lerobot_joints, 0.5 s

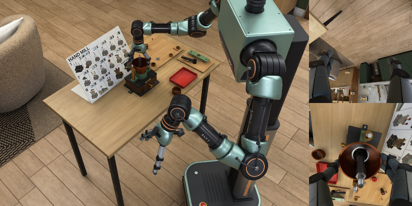R joints 12 33 76 33 -90 25, 467 -472 173, 0 0 -100, 84 -55 0, 90, tips 0 -55 146, 12 52 147, -12 52 147. L joints 7 36 133 31 -108 -58, 470 332 411, 44 8 -89, -18 98 0, 126, tips 0 75 145, 12 -74 147, -12 -74 147. Torso joints 920. Base. Camera 498 997 1382, -5 -68 -73, -100 10 -2
{"right_j1.pos": 11.9, "right_j2.pos": 33.4, "right_j3.pos": 75.9, "right_j4.pos": 32.9, "right_j5.pos": -90.1, "right_j6.pos": 25.4, "right_grip.pos": 71, "right_thumb_x.pos": 0.0, "right_thumb_y.pos": -55.1, "right_thumb_z.pos": 145.7, "right_index_x.pos": 11.5, "right_index_y.pos": 52.2, "right_index_z.pos": 146.6, "right_middle_x.pos": -11.5, "right_middle_y.pos": 51.7, "right_middle_z.pos": 146.9, "left_j1.pos": 7.1, "left_j2.pos": 36.0, "left_j3.pos": 132.6, "left_j4.pos": 30.6, "left_j5.pos": -107.8, "left_j6.pos": -57.9, "left_grip.pos": 100, "left_thumb_x.pos": 0.0, "left_thumb_y.pos": 75.1, "left_thumb_z.pos": 145.4, "left_index_x.pos": 11.5, "left_index_y.pos": -74.1, "left_index_z.pos": 146.5, "left_middle_x.pos": -11.5, "left_middle_y.pos": -74.1, "left_middle_z.pos": 146.5, "t1.pos": 919.7, "forward.pos": 0.0, "left.pos": 0.0, "turn_left.pos": 0.0}

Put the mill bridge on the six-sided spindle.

{"right_j1.pos": 11.9, "right_j2.pos": 34.3, "right_j3.pos": 77.5, "right_j4.pos": 33.7, "right_j5.pos": -91.5, "right_j6.pos": 26.1, "right_grip.pos": 80, "right_thumb_x.pos": 0.0, "right_thumb_y.pos": -56.7, "right_thumb_z.pos": 145.8, "right_index_x.pos": 11.5, "right_index_y.pos": 55.9, "right_index_z.pos": 146.9, "right_middle_x.pos": -11.5, "right_middle_y.pos": 55.9, "right_middle_z.pos": 147.1, "left_j1.pos": 7.1, "left_j2.pos": 35.9, "left_j3.pos": 132.6, "left_j4.pos": 30.6, "left_j5.pos": -107.8, "left_j6.pos": -57.9, "left_grip.pos": 100, "left_thumb_x.pos": 0.0, "left_thumb_y.pos": 75.2, "left_thumb_z.pos": 145.4, "left_index_x.pos": 11.5, "left_index_y.pos": -74.1, "left_index_z.pos": 146.5, "left_middle_x.pos": -11.5, "left_middle_y.pos": -74.1, "left_middle_z.pos": 146.5, "t1.pos": 919.8, "forward.pos": 0.0, "left.pos": 0.0, "turn_left.pos": 0.0}
